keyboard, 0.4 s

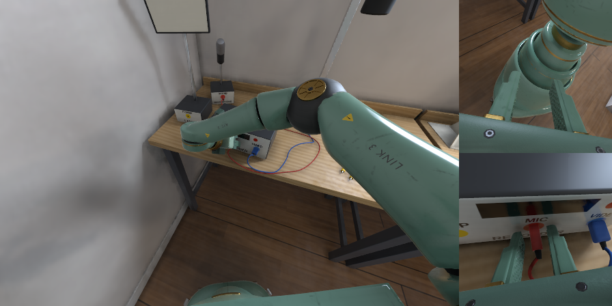R 16 425 430, 52 67 53, 85 -34 -41, 28. L -322 448 -110, 80 59 15, 28 -14 -95, 36. Base. Head -5 48. Camera 479, 0 74 67, 100 0 0

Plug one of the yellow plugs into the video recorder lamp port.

R> a5 r6 s5
